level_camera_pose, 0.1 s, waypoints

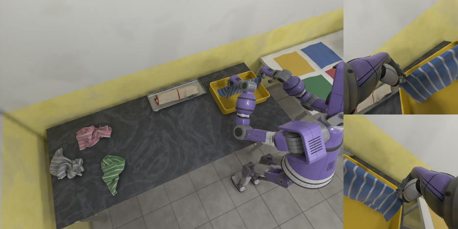R 667 1102 946, -9 97 23, -33 -25 91, 0, tips 15 42 123, 22 52 126, 4 51 125, -13 47 121. L 449 1099 868, -8 97 23, 33 24 -91, 0, tips 16 -42 124, 23 -54 127, 7 -51 126, -13 -47 122. Base. Camera 1308, 0 87 49, 100 0 0
R667775486491597523467475591000t500500500i500500500m500500500r500500500 L612775467492597523533524409000t500500500i500500500m500500500r500500500 B500500500

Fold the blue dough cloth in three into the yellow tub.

R668778484492597521467478592000t505530483i496474487m501490495 L613778464493597521533522408000t504464479i496526487m497511493
